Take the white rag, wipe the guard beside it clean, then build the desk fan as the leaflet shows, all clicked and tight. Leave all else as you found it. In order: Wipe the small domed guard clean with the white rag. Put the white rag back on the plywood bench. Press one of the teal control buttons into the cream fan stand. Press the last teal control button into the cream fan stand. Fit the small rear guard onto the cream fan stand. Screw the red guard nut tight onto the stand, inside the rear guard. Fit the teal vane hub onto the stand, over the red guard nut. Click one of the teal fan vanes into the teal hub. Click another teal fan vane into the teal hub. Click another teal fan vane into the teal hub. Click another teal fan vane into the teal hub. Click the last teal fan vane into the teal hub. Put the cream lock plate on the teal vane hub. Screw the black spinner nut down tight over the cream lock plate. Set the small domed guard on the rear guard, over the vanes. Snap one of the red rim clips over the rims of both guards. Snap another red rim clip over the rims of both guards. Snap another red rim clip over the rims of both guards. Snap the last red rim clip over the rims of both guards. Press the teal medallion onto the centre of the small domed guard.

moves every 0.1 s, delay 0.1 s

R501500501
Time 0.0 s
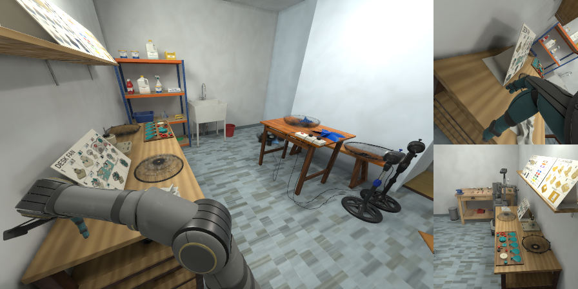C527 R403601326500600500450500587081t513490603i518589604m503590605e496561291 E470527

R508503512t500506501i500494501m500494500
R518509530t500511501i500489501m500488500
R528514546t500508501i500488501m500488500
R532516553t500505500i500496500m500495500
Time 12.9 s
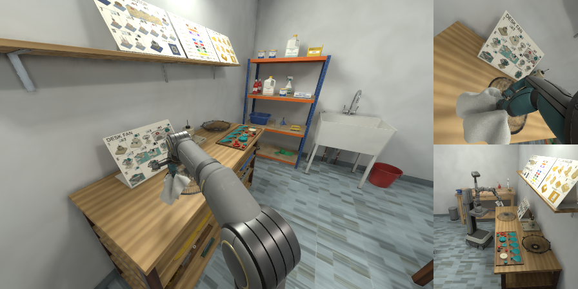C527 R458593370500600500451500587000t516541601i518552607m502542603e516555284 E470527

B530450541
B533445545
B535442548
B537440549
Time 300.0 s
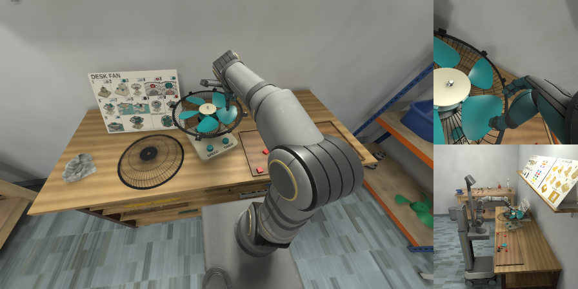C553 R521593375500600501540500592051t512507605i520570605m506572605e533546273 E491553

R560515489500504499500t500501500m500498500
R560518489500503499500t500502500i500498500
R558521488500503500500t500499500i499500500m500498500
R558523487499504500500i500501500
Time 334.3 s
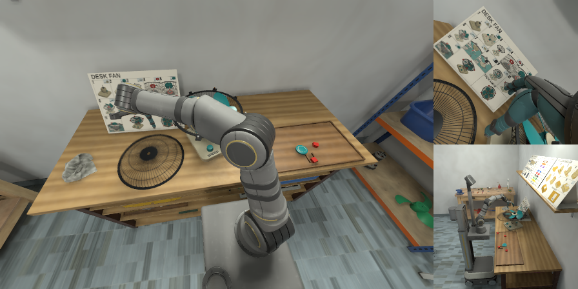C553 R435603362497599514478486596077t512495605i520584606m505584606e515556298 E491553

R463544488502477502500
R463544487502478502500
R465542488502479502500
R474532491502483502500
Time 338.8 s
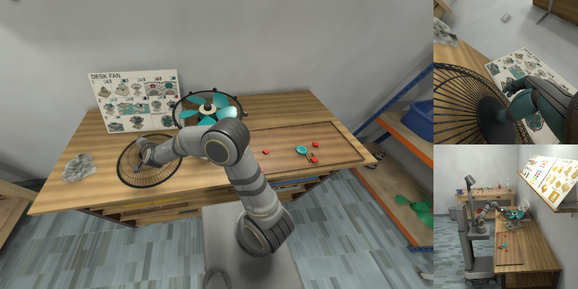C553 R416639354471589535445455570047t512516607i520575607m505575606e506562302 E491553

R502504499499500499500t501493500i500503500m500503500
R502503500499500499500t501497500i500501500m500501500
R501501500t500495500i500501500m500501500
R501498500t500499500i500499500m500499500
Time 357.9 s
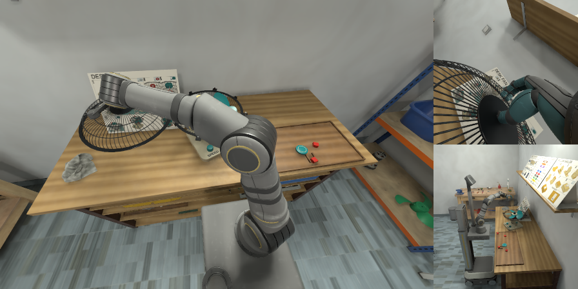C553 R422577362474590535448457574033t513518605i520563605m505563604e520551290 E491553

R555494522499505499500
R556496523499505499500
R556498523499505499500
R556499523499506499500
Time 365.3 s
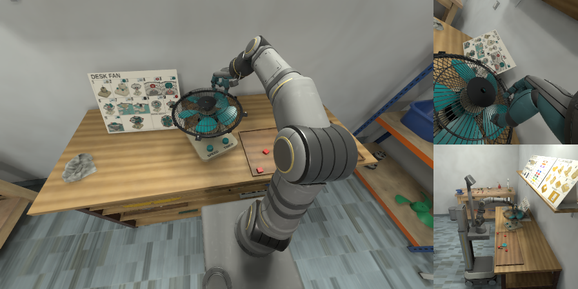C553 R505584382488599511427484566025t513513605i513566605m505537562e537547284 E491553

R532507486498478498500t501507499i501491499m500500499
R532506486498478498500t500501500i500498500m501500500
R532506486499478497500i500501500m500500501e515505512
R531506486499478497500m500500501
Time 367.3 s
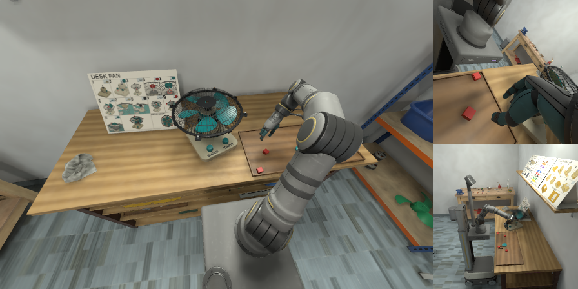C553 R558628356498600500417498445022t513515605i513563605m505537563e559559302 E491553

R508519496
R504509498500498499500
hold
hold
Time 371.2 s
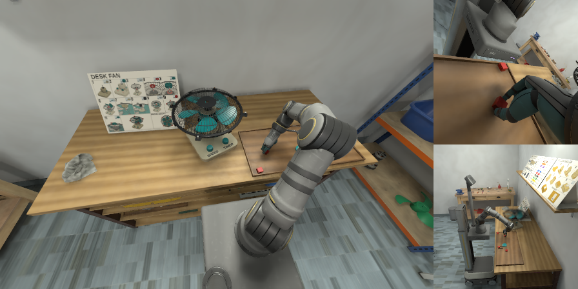C553 R562646354500600500421500438008t513525605i513554606m505537556e562563306 E491553

R498482502500506500500m500500498
R495467504500512500500
R492464505500518500500
R491471506500520501500m500501498
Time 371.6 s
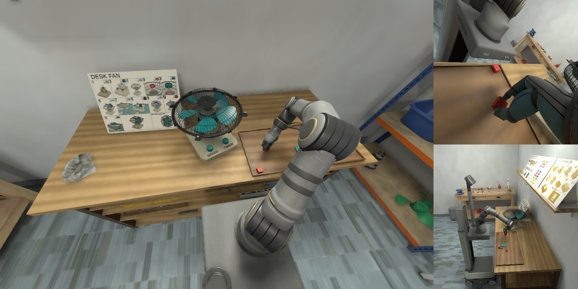C553 R560637355500600500415500448008t513524605i513554605m505537555e560560302 E491553

R491478506500522501500
R491481506500522501500
R490482506500523500500
R490482507500523500500
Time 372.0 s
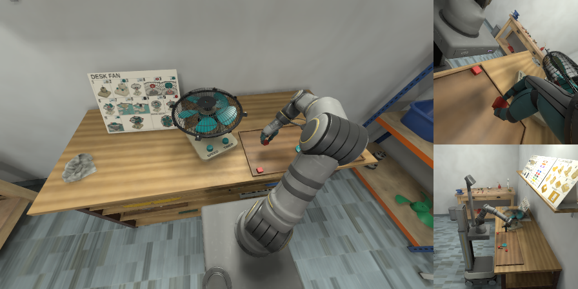C553 R557630357500600500404500473009t513524605i513554605m505538553e557556298 E491553

R490482506500523501500
R491482506500522501500
R491482506500522501500
R491482507500522500500
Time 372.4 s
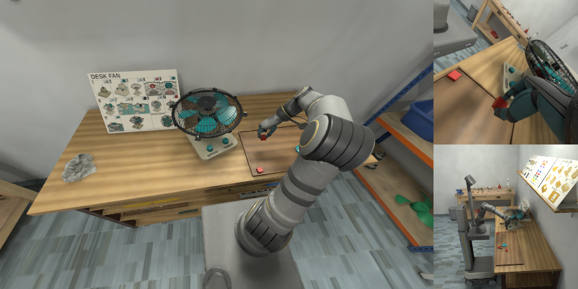C553 R553623359499600500400499502009t513524605i513554605m505538553e553552293 E491553

R490482507500522500500
R490482506500522500500
R490482506500522500500
R490482506500522500500
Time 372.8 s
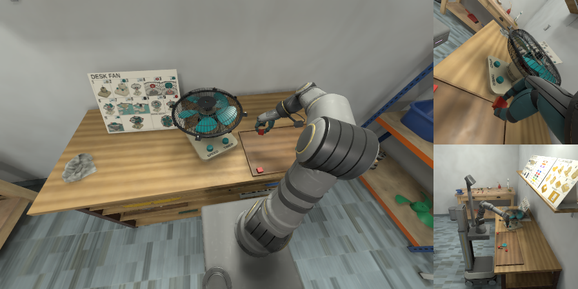C553 R550617361500600500404500529009t513524605i513554605m505538553e548549287 E491553

R490481507501522500500t502512496
R491482507501522500500
R491482507501523501500
R491482506500523501500
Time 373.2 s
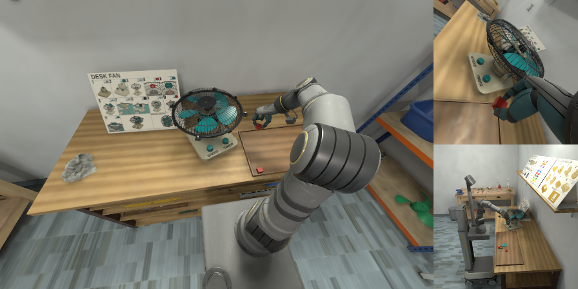C553 R546610364500600501416499555009t513524604i513554605m505538553e542547281 E491553

R490482506500522500500
R490481506500522500500
R490482507500522500500
R491482507500522500500
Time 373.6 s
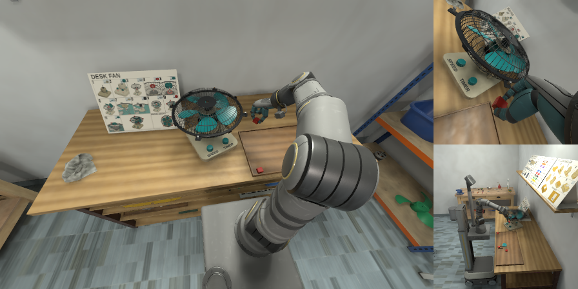C553 R542603366500600501435499576009t513524604i513554605m505538553e536546275 E491553

R491482507500522500500
R490482507501522500500
R490483506501522500500
R490485506500522500500
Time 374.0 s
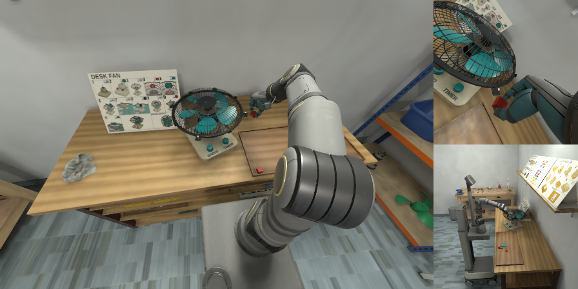C553 R539597368500600501459499591009t513524604i513554605m505538553e531546270 E491553

R491488507500523500500
R491491507500523500500
R490494507500523499500
R490495507500522500500e488501498
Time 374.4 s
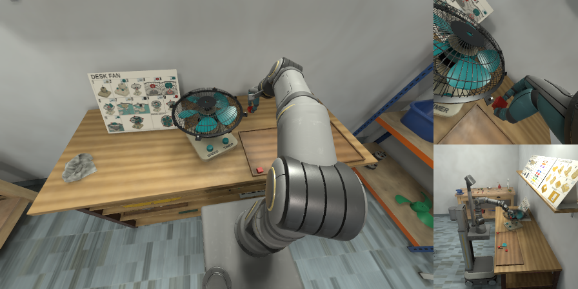C553 R536594370501600501483499598009t513524604i513554605m505538553e529546268 E491553

R490496507500522500500
R491497507500522500500
R493498505500517500500
R496498504501512500500
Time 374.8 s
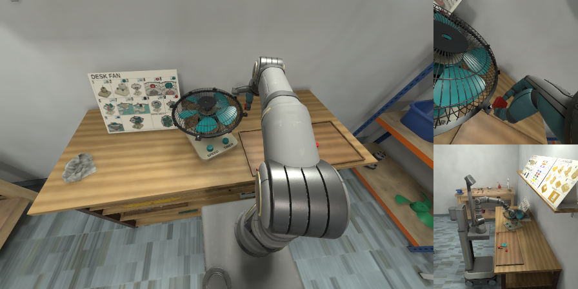C553 R532592373501600500512499599009t514524604i513554605m505538553e525546268 E491553

hold
R499499501500503500500
hold
hold
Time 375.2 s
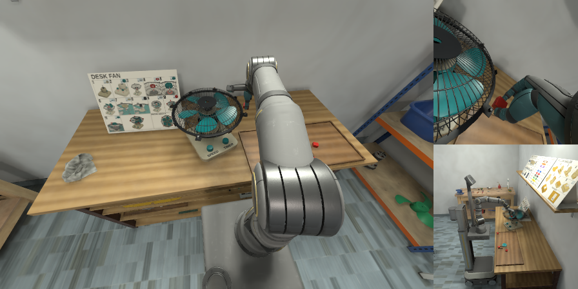C553 R531592373501600501518499598009t514524604i513554605m505538553e524547268 E491553

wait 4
R501500501
R501501501
hold
hold
hold
R502508501500499501500
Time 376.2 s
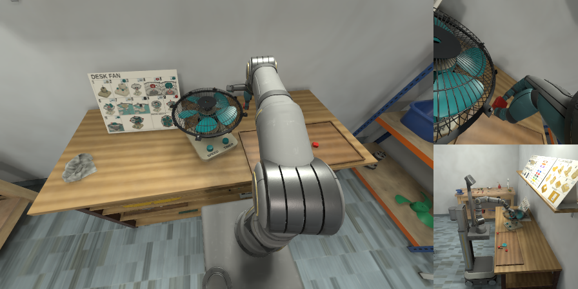C553 R531592373501600501518499598009t514524604i513554605m505538553e524547268 E491553

R502516502500497502500
R502518502
R501512501
R501507500
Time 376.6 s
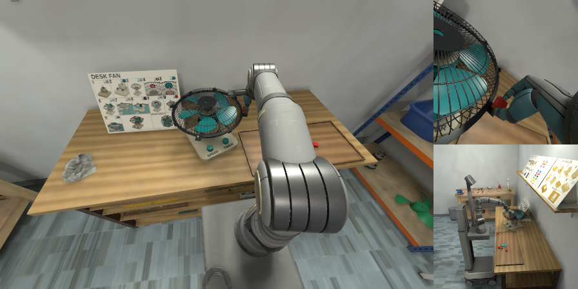C553 R532597373500600501516499599009t514524604i513554605m505538553e525546269 E491553

R501505500
R501504501
R500503501
hold
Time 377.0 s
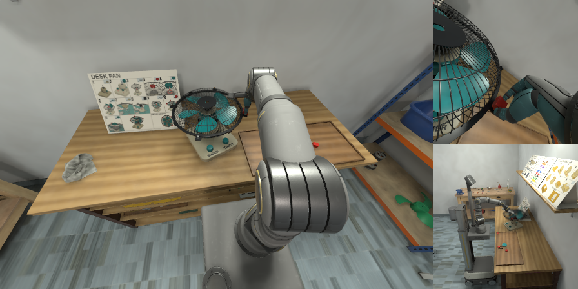C553 R532599373500600501516499599009t514524604i513554605m505538553e525546269 E491553

hold
hold
R501502501t501515495i502486495
R501504501t502523491i503478491
R501506501t503525490i504476490
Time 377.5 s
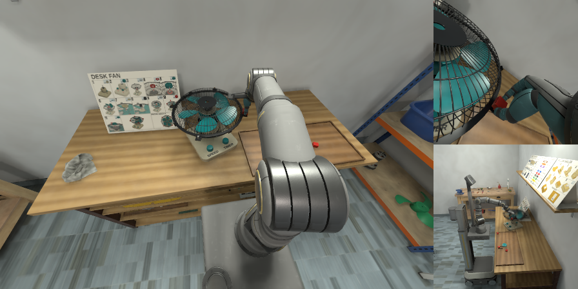C553 R532600373500600501516499599008t514525604i515553605m505538553e525546269 E491553

R500506500
R500507501
R500506501
R501506501
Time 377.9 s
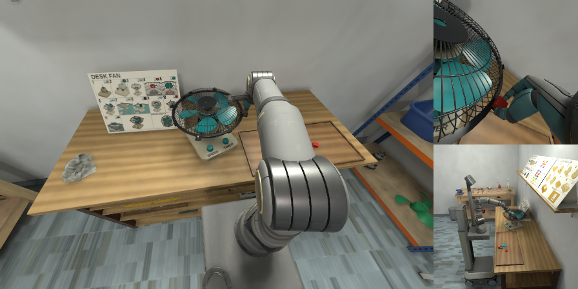C553 R532601374500600501516499599008t514525604i513553605m505538553e526546269 E491553

R501507501
R501508501
R501509501
hold
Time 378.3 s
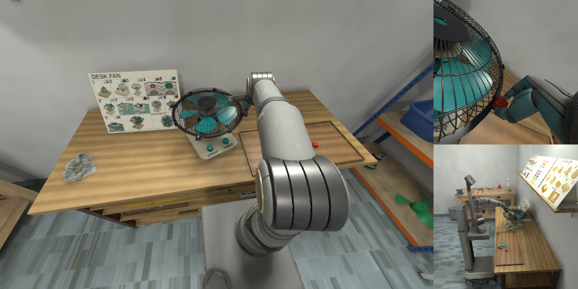C553 R532602374500600502515498599008t514525604i513553605m505538553e526546270 E491553

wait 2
Rt502528488i505473487
Rt503535482i507467481
Rt503536481i507466480
R501507500i507466480
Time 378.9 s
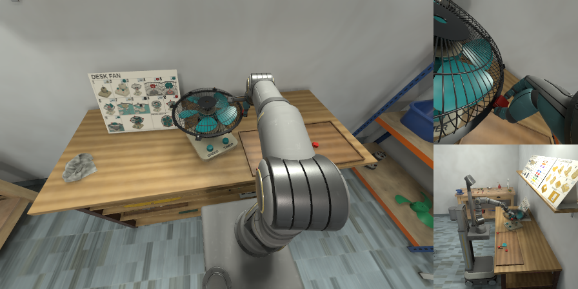C553 R532602374500600502515499599008t514525604i513553605m505538553e526546270 E491553

R501508500
R501509501
R501509501
R501510501
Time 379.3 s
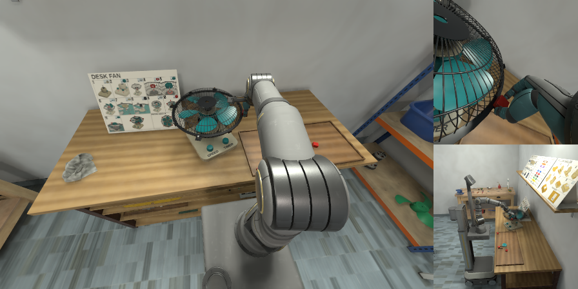C553 R532603374500600502515498599007t514525604i513553605m505538553e526546270 E491553

hold
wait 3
R501504501t501520493i503481493
R501499501t501500500i500499500
R501499500t500499500i500501500
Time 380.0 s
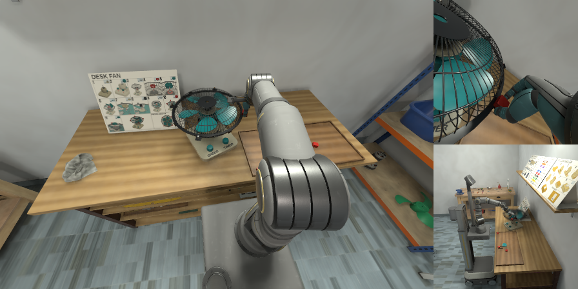C553 R532602374500600501515499599009t514524604i513553605m505538553e526546270 E491553

R501500500t500499500i500501500
Rt500499500i500502500
Rt500498500i500502500
Rt499492500i500507500m500499503
Rt499493500i500507500m500500505
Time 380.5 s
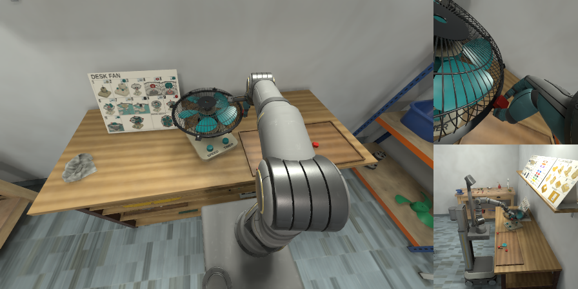C553 R532602373500600501516499599013t514522604i513557605m505538553e526546269 E491553

Rt499495500i500504500m500500505
Rt499499500m500500505
Rm500500504
Rm500499504
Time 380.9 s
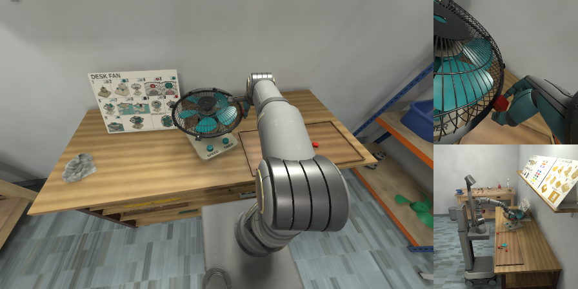C553 R532602373500600501516499599021t513516604i513562605m505537559e526546269 E491553

hold
hold
R515489500500501498500t500499500i500501500
R531482499499501495500
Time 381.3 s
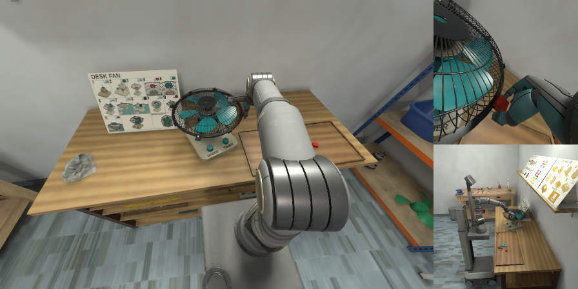C553 R533602373500600501516499599020t513516604i513562605m505536562e526546269 E491553

R547490497499502492500
R554508496498502490500
R557521496498503489500
R558526496497503489500
